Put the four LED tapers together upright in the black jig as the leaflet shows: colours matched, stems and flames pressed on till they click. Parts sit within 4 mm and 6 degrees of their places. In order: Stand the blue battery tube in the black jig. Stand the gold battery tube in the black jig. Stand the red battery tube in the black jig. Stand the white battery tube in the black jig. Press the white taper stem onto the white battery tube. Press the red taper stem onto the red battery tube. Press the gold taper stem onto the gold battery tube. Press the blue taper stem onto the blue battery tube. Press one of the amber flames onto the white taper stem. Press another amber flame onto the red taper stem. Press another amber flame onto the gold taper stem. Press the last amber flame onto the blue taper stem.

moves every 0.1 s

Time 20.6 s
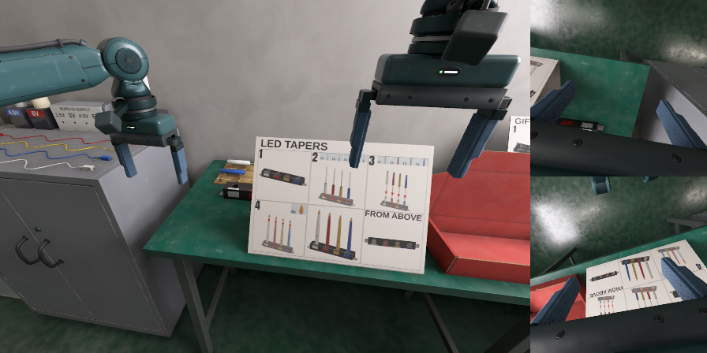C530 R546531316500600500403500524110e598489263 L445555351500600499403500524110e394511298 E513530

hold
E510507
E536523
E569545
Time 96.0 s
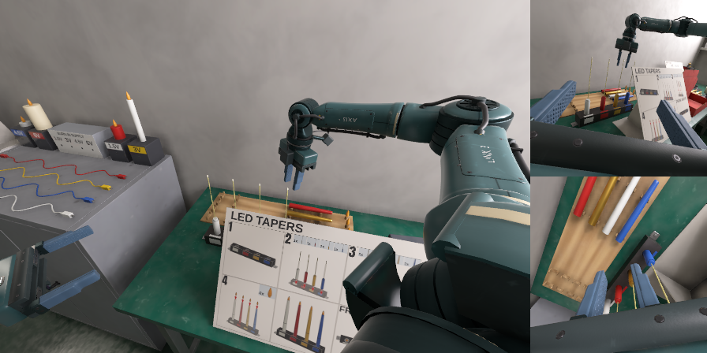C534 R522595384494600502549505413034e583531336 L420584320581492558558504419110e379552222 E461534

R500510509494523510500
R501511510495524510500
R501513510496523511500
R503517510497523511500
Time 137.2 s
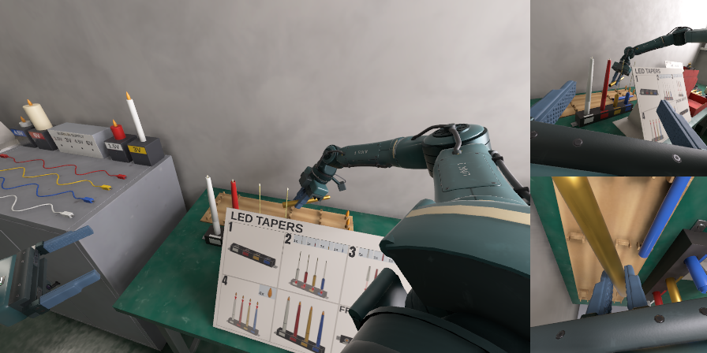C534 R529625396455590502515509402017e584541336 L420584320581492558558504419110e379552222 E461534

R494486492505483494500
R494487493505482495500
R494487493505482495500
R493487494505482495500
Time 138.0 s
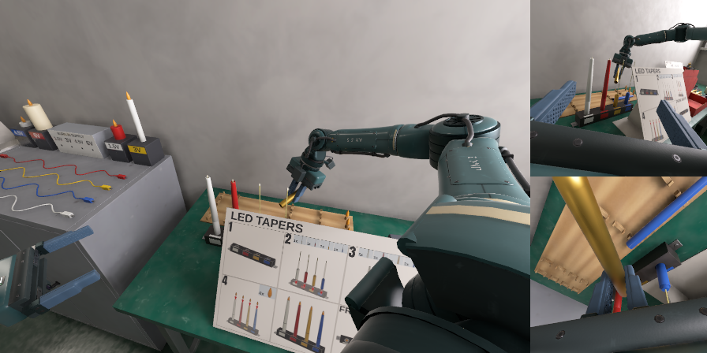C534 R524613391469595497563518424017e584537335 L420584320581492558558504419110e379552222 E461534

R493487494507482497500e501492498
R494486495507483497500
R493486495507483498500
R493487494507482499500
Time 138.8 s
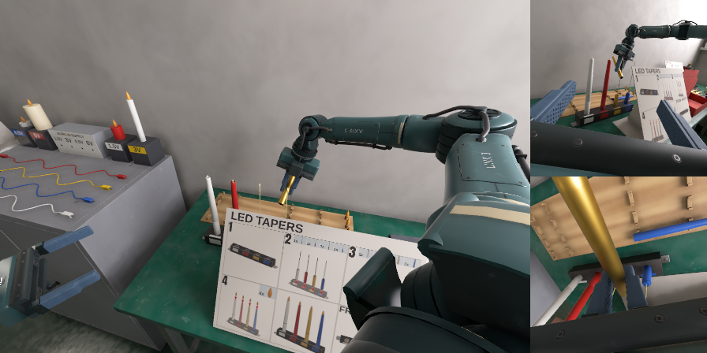C534 R518602386474596502592526470017e586534334 L420584320581492558558504419110e379552222 E461534

R494487495507482500500
R494487496507482501500
R494487496507482501500
R493488496507482501500
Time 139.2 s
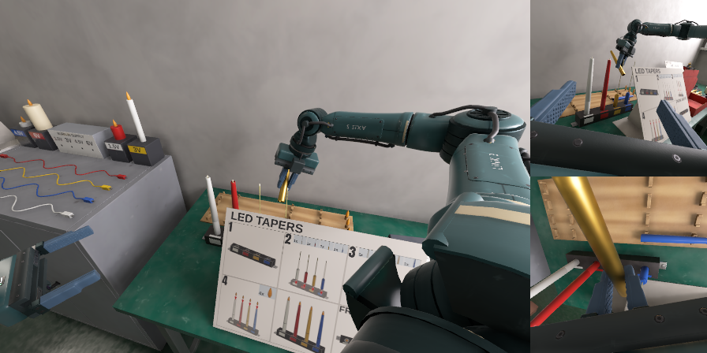C534 R516597385472596505596528498017e588534333 L420584320581492558558504419110e379552222 E461534

R493488496507483502500
R494488496506483502500
R495489496506482502500
R494489495506482502500
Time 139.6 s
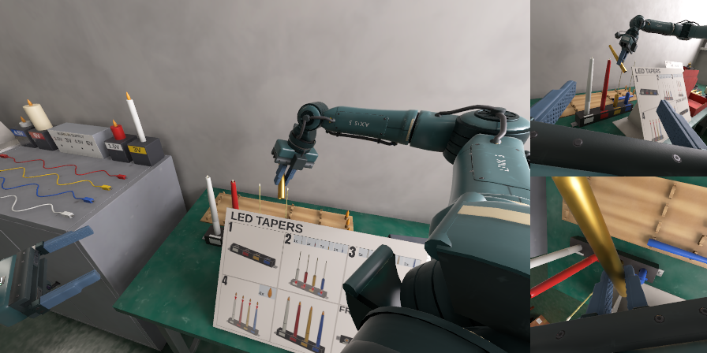C534 R513592383468595506592529525017e589534332 L420584320581492558558504419110e379552222 E461534

R494489495507482503500
R494489496507482503500
R494489497506483503500
R494489496505483503500
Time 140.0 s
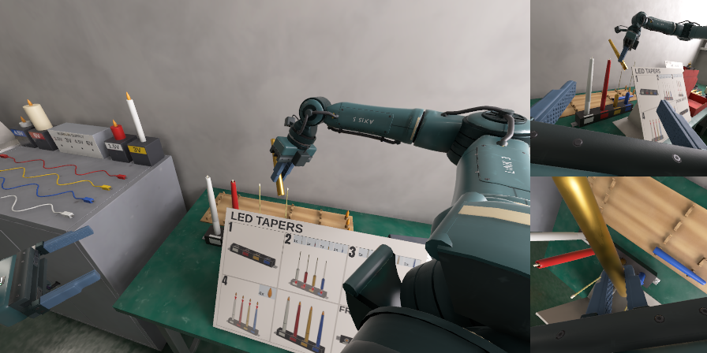C534 R510587381463593506581529551017e590534331 L420584320581492558558504419110e379552222 E461534

R494490496506482504500
R495490496506482504500
R495491496506482504500
R495491496506483504500
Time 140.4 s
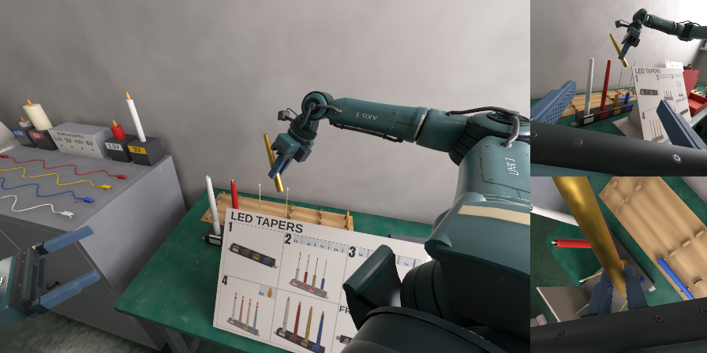C534 R508583380456590503563528572017e591534330 L420584320581492558558504419110e379552222 E461534

R495491496505483505500
R495491496505482505500
R495491496505482505500
R495492496505482505500e498495500
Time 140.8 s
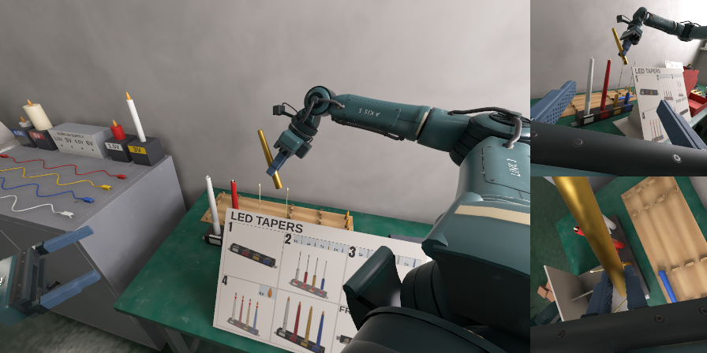C534 R506579378450587498541525588017e591534330 L420584320581492558558504419110e379552222 E461534

R495492496505483506500e499497501
R495491496505483506500e499500501
R496493495504483506500e497499502
R496493496504482507500
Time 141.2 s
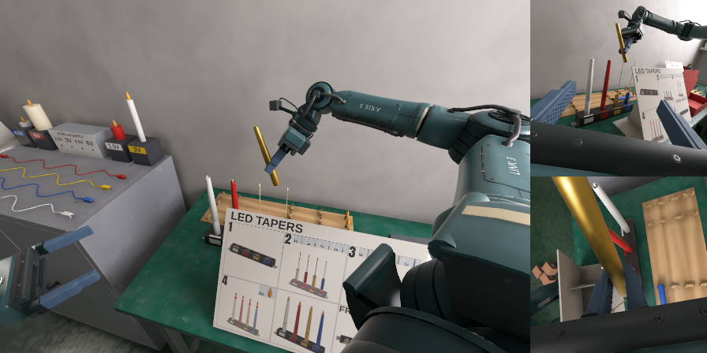C534 R504576376444582490515522596017e590533331 L420584320581492558558504419110e379552222 E461534

R496493496503482507500
R496493495503482507500
R495493495503483507500
R496494495502483507500
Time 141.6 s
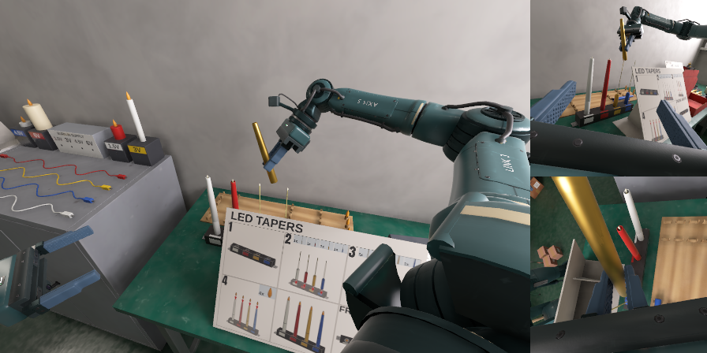C534 R502573374440577479488517598017e588533332 L420584320581492558558504419110e379552222 E461534

R497494495502482508500
R497494495501482508500
R496494495501483508500
R496495494501483507500
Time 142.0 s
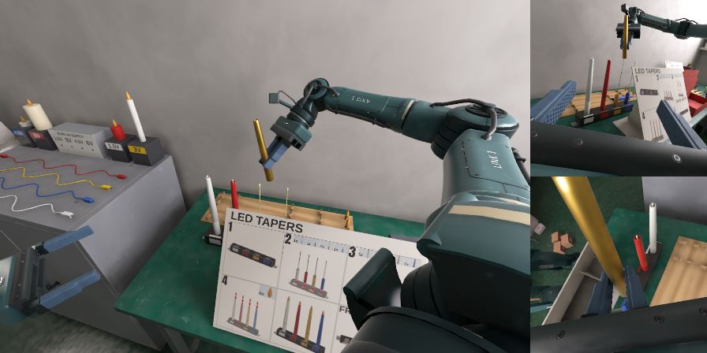C534 R501570372439571465462513592017e584533335 L420584320581492558558504419110e379552222 E461534

R496495494500482507500
R497495494500482508500
R497495494500483508500
R496495494499483508500
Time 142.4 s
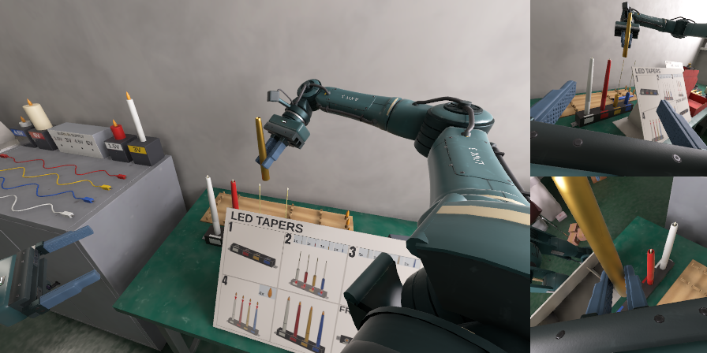C534 R499568370442564450439507579017e579533339 L420584320581492558558504419110e379552222 E461534

R495496494499485507500
R495497494499487506500
R497498495499491504500
R497500497500494503500
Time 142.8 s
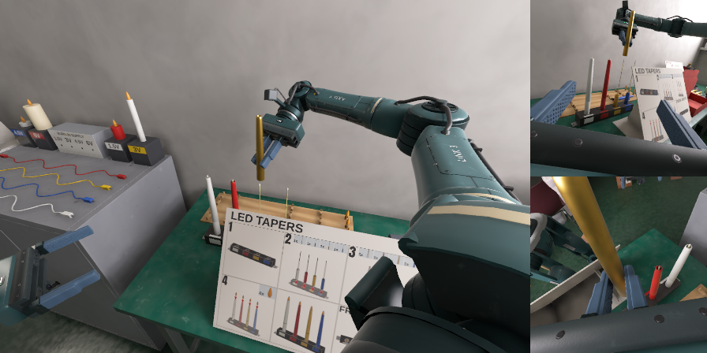C534 R497567367447559439425502567017e572533342 L420584320581492558558504419110e379552222 E461534

R498501498
hold
hold
hold
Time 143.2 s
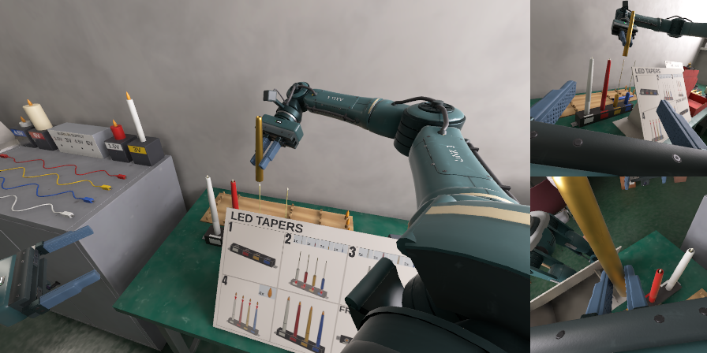C534 R497567367448558437423500564017e572533342 L420584320581492558558504419110e379552222 E461534

R500504500e499498501
R500509500e500499500
R500517500e500503500
R500524500e499507501
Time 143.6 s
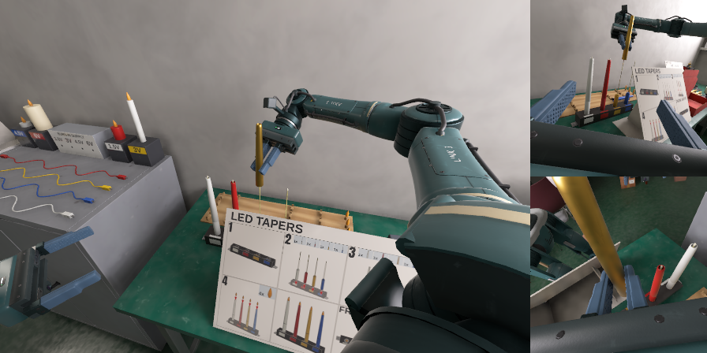C534 R497571367448558437423500564017e572534342 L420585320581492558558504419110e380552223 E461534

R500530501e498509501
R500535501e496510502
R500541500e495512503
R500544501
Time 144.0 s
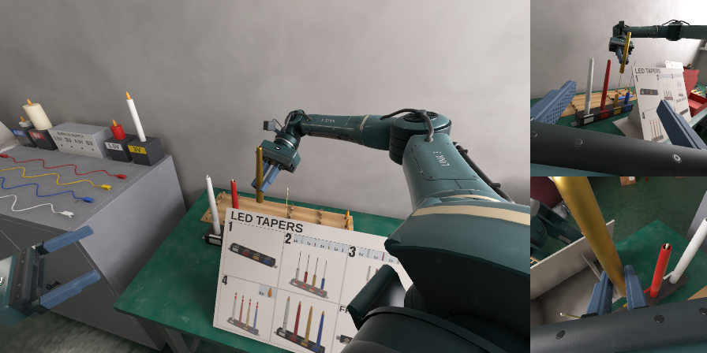C534 R497587367448558437423500564017e570538343 L420584320581492558558504419110e379552222 E461534

R500546501
R500545500
R500540500
R500532500
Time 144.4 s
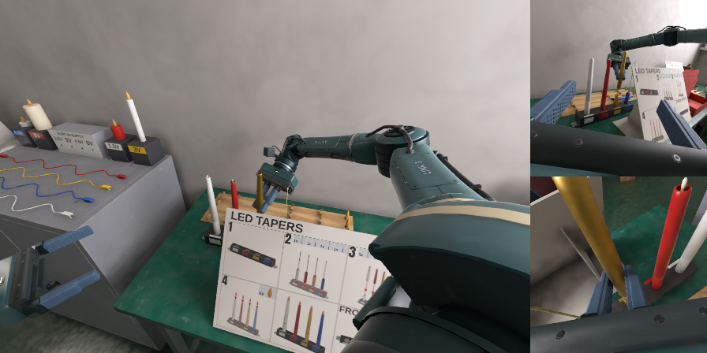C534 R497604367448557437423501564017e566545344 L420584320581492558558504419110e379552222 E461534

R500522501
R500514500
hold
R500502500
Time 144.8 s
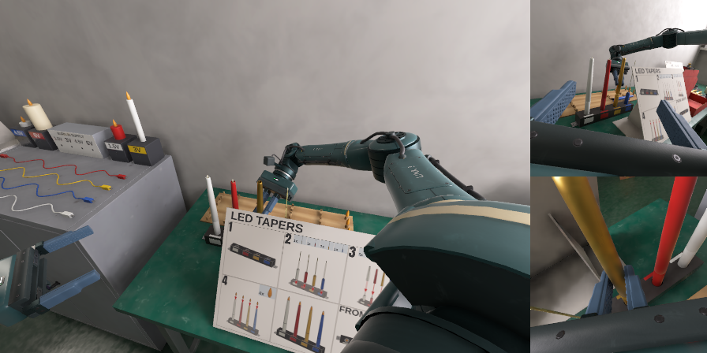C534 R497610367448558437423500564017e564548344 L420584320581492558558504419110e379552222 E461534

hold
hold
R500502500
R500505500
R500507500
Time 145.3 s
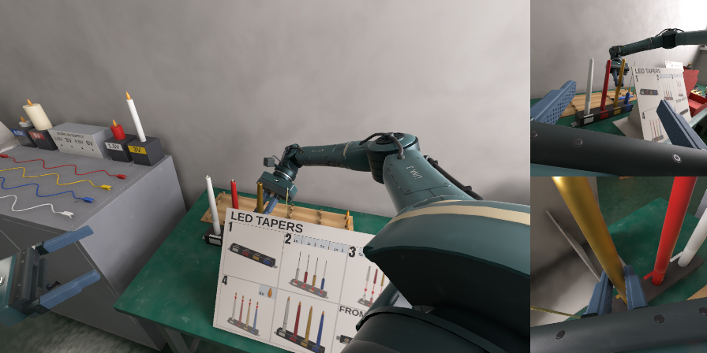C534 R497612367448558437423500564017e564549344 L420584320581492558558504419110e379552222 E461534

R499508500500500499500
R499508500501500499500
R500509501501500499500
R501511501502500498500
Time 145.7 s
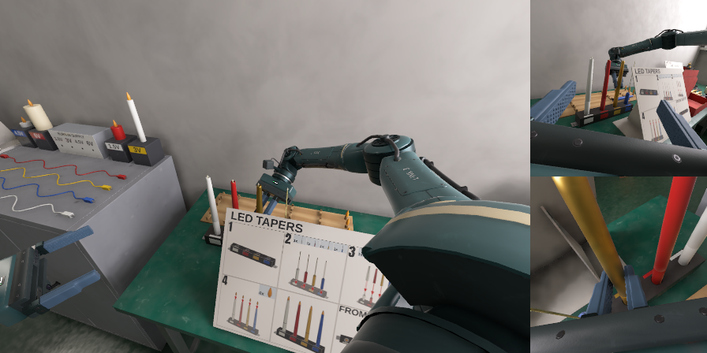C534 R496614367448558437423500564017e562550345 L420584320581492558558504419110e379552223 E461534

R501514501
R501515501502500498500
R502517500
hold
R501516500
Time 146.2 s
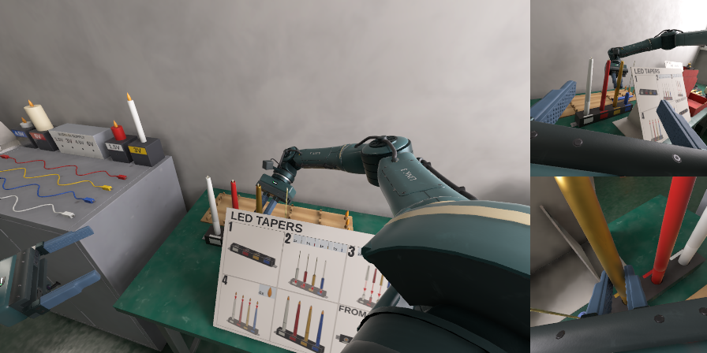C534 R496614368448558437423500564017e561550345 L420584320581492558558504419110e379552223 E461534

R501513500
R501509500501500498500
R501504500500500499500e502496499
R501499500500500500500e502495500
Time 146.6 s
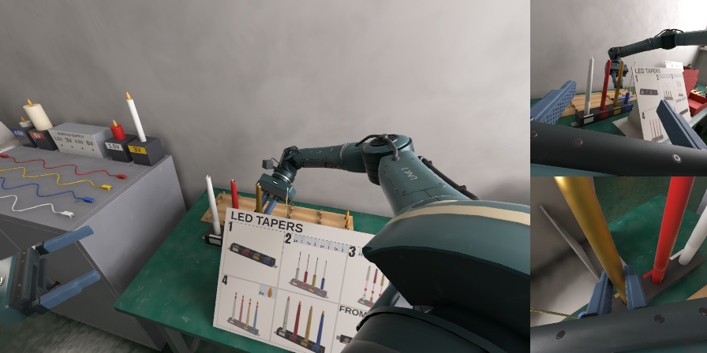C534 R497613367449558437423501564017e562550345 L420584320581492558558504419110e379552223 E461534

R501496500
R501494500
hold
R500499500
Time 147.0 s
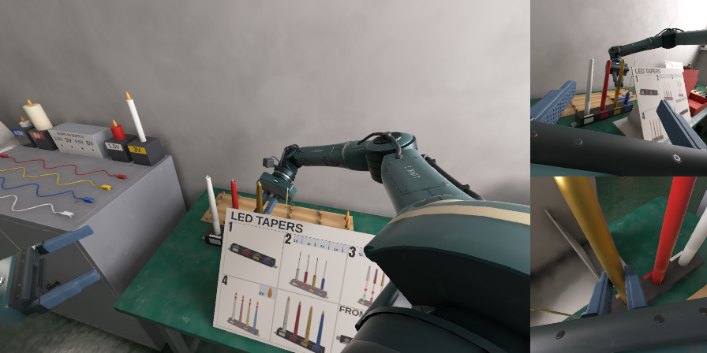C534 R497612367449558437423501564017e563548344 L420584320581492558558504419110e379552222 E461534

hold
R500500500
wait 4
R501500500
hold
hold
hold
R500502500
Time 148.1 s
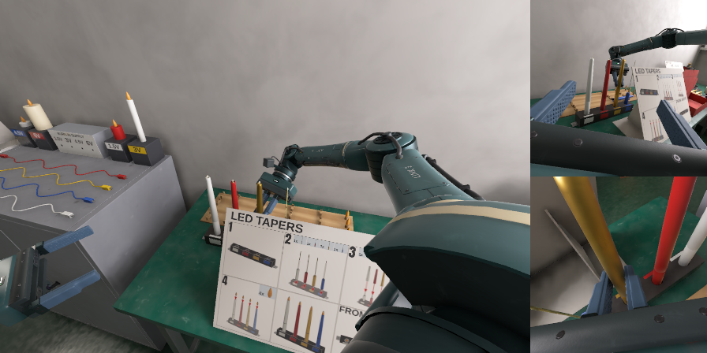C534 R497612367448558437423501564017e563548344 L420584320581492558558504419110e379552222 E461534

R500504500
R500505500
R500504500500500500517
hold
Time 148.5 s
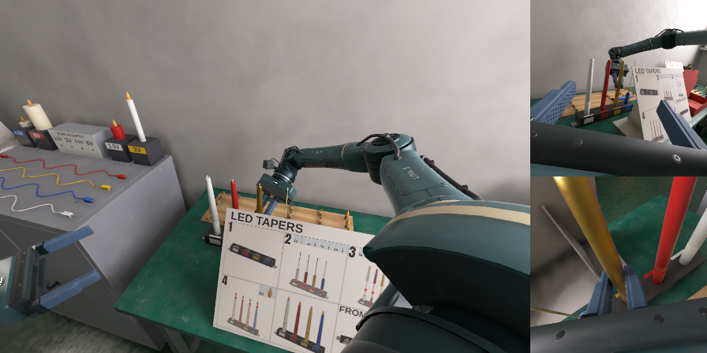C534 R497614367449558437423501564019e563549344 L420584320581492558558504419110e379552222 E461534

hold
hold
hold
hold
R504499504
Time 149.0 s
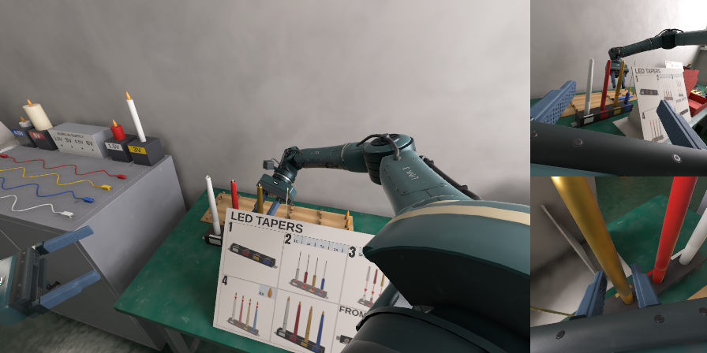C534 R497614367449558437423501564034e562549344 L420584320581492558558504419110e379552222 E461534

R507498509
R510497512
R510497512500501500500
R509499509500503498500
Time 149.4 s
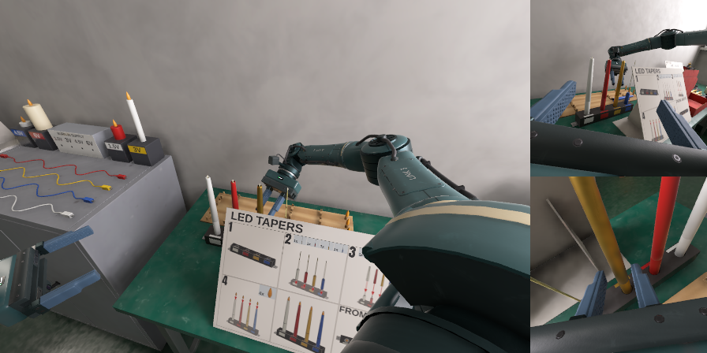C534 R501613371448558437423501564034e561550345 L420584320581492558558504419110e380552222 E461534

R507502505500506497500
R508505504501511494500
R511507505501516492500
R512508505501519490500
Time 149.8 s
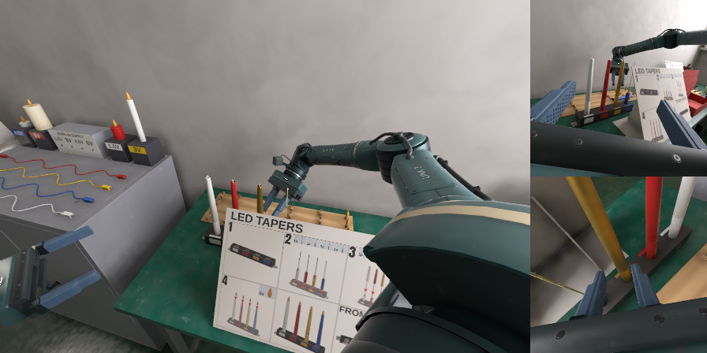C534 R505615374444564448437507577034e568548343 L420584320581492558558504419110e379552222 E461534

R512508505501521489500
R512508505501522489500
R512507505500522490500
R512507505499522490500
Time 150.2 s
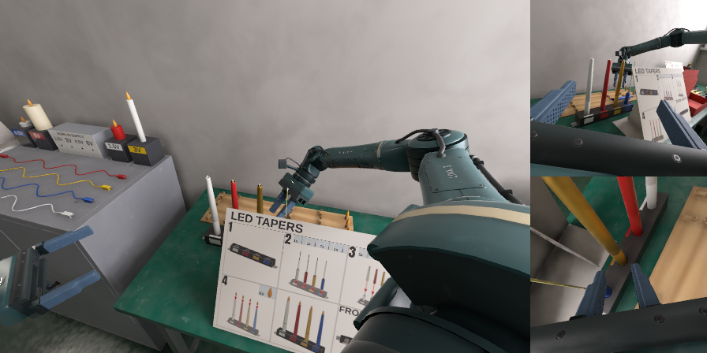C534 R510618375441573467466514593034e579544338 L420584320581492558558504419110e379552222 E461534

R511507506499523489500e518490491
R511507505498523489500
R512506505497522490500
R513507504496522490500
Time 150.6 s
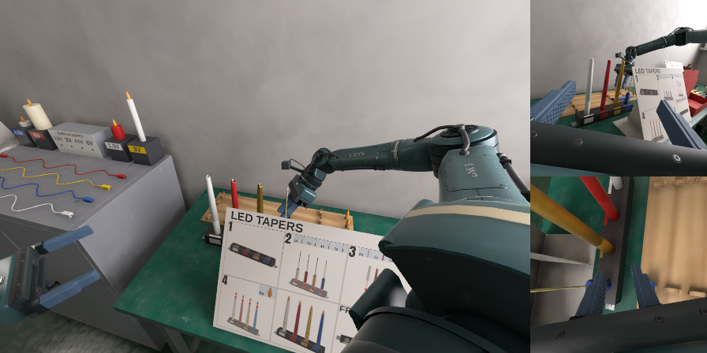C534 R515620378445582483500520598034e586541334 L420584320581492558558504419110e379552222 E461534

R512507504496523490500
R512506504495523491500
R512505504495523492500
R512505504494523492500
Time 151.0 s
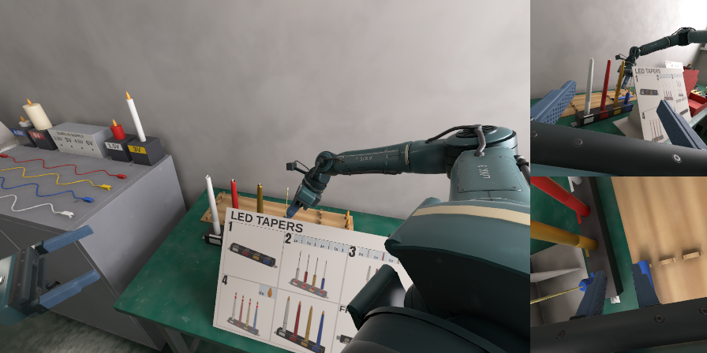C534 R520623379452587495534524591034e590540331 L420584320581492558558504419110e379552222 E461534

R511505503494523492500
R511505503493523492500
R511504503493523493500
R511504503493523493500
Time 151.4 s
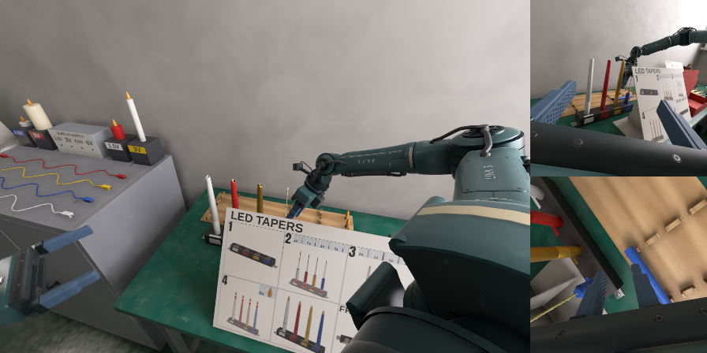C534 R525625380461592501565527571034e591540330 L420584320581492558558504419110e379552222 E461534

R510504503492523494500
R509504502492524494500
R508504502492524494500
R507503501492523495500
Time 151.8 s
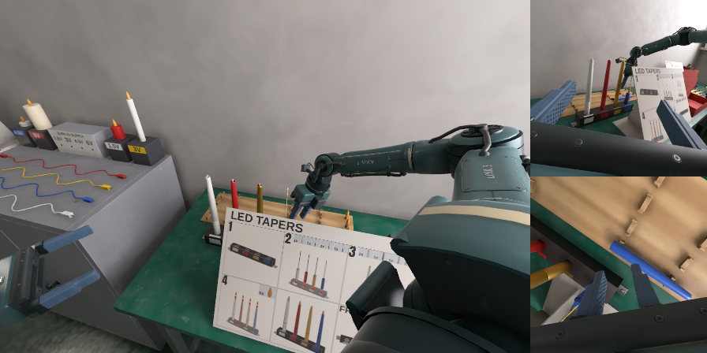C534 R529626381470595502587527542034e591540331 L420584320581492558558504419110e379552222 E461534

R507502502492523496500
R507502501492524496500
R506502501491524496500
R505502501491523497500
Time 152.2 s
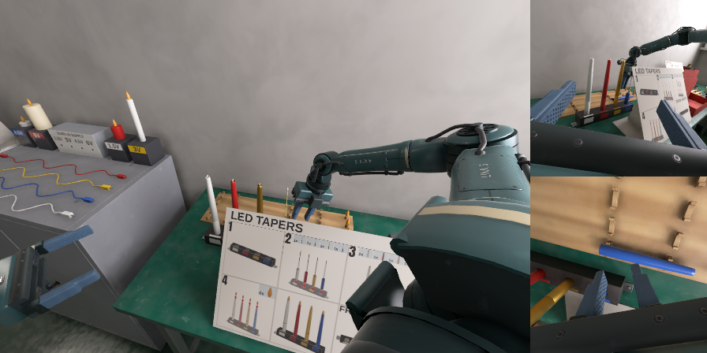C534 R531627382475597501596525512034e590539332 L420584320581492558558504419110e379552222 E461534

R504502501491523497500
R503502500491524498500
R502502500491524498500
R502502500491523498500
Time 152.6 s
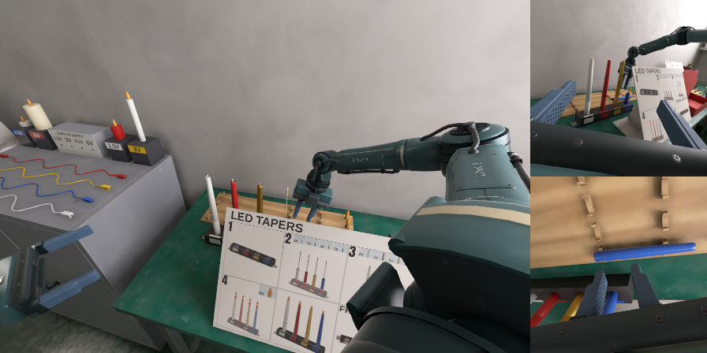C534 R532628382478597496594520471034e588539333 L420584320581492558558504419110e379552222 E461534

R502501500491523499500
R501501499491523500500
R500501500491523500500
R499501500490523501500
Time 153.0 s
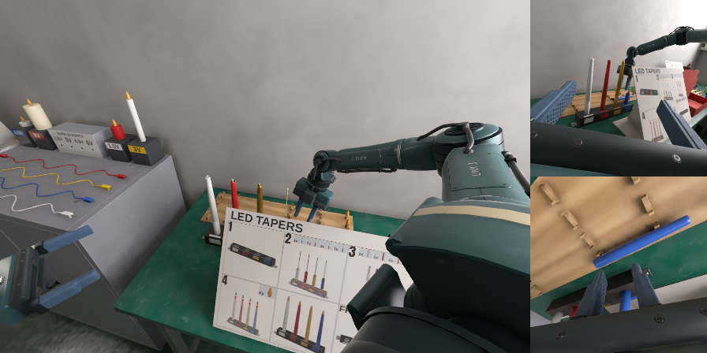C534 R533628382476597491578514439034e587540334 L420584320581492558558504419110e379552222 E461534

R499501500490523502500
R499501499491523502500
R499501499491523502500
R498502500491523503500
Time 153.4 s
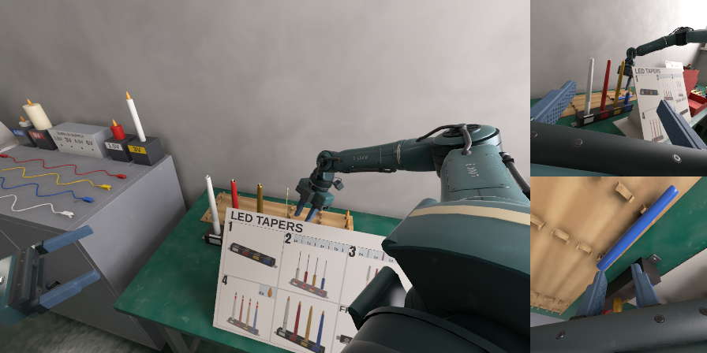C534 R532629382469594487553506415034e586541334 L420584320581492558558504419110e379552222 E461534

R498502500492523504500
R498502501493523505500
R497502500493523506500
R497502501493524507500
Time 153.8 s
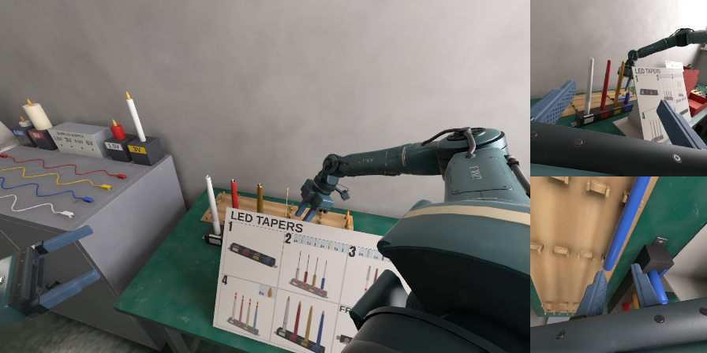C534 R531630382458590490521499402034e588541333 L420584320581492558558504419110e379552222 E461534

R497502501494524507500
R498502501494523507500
R498503502494522507500
R498504502495520507500
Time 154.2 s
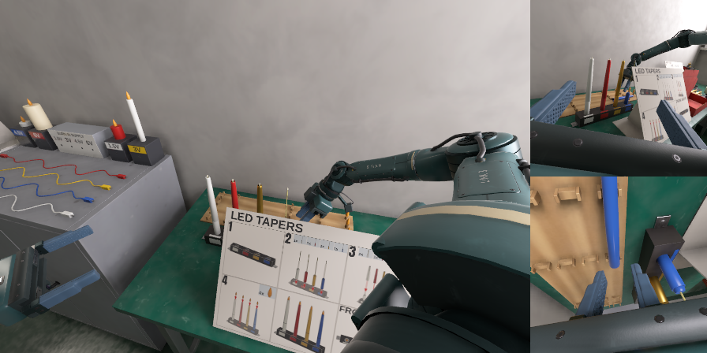C534 R530631382447585499488491401034e592542330 L420584320581492558558504419110e379552222 E461534

R499505502496517506500
R501506502497512504500
R502505502498507502500
R501503501500503501500
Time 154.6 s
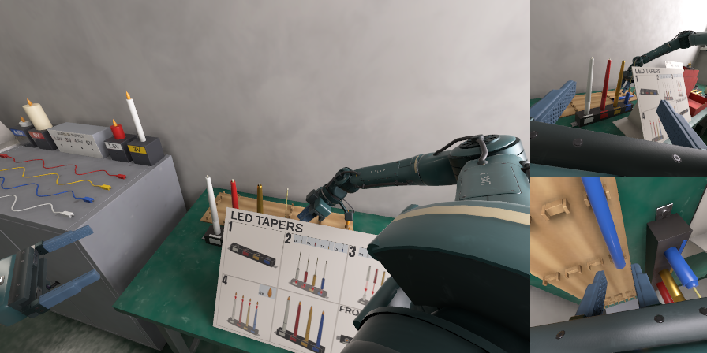C534 R531633383443582504473486405034e593543329 L420584320581492558558504419110e379552222 E461534

hold
R500500500500500500500
hold
R500501500
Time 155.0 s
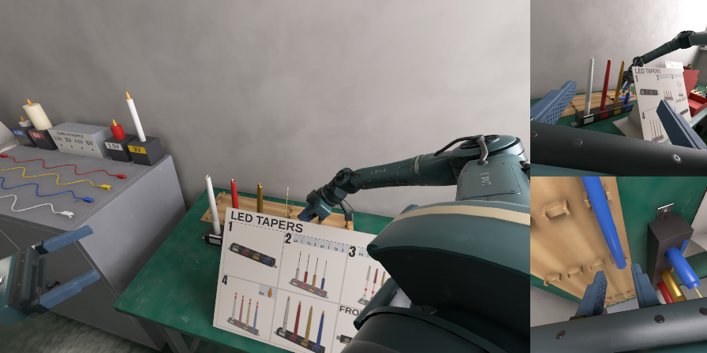C534 R531633383443582505473487405034e593543329 L420584320581492558558504419110e379552222 E461534

R500503499
R500507499
R499514498
R499519497
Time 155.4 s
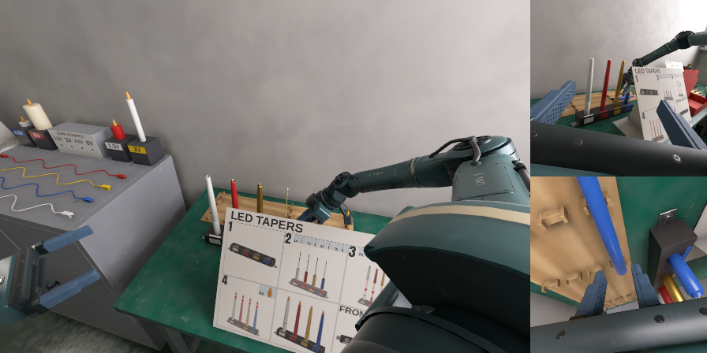C534 R530638383443582505473487405034e592544330 L420584320581492558558504419110e379552222 E461534

R500521497
R500520498
R500516499
R499510499
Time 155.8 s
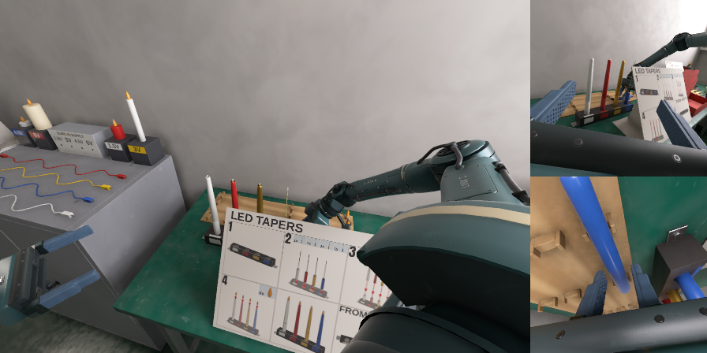C534 R530645382443582505473487405034e588547332 L420584320581492558558504419110e379552222 E461534

hold
hold
R500500500
R500501500500500500466
hold
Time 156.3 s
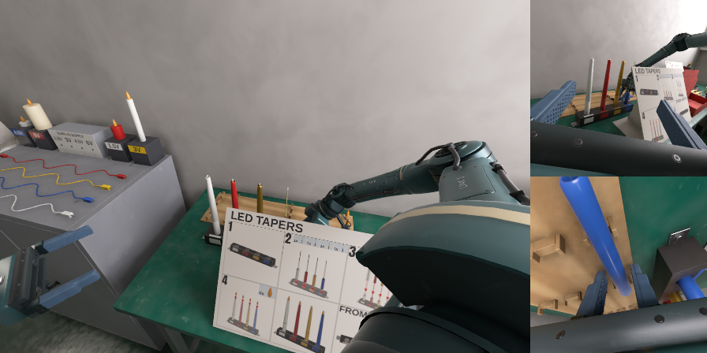C534 R530646382443582505473487405028e588547332 L420584320581492558558504419110e379552222 E461534

hold
hold
hold
hold
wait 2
